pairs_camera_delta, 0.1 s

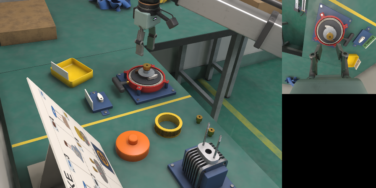R 14 -150 1003, -6 79 62, -63 45 -63, 44. Base. Camera 643, 6 -78 -62

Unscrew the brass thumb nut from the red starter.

position x=+0 y=+0 z=+0 rotation rx=-2.3 ry=+29.4 rz=+23.1 | base forward=+0 left=+0 turn_left=+0.0
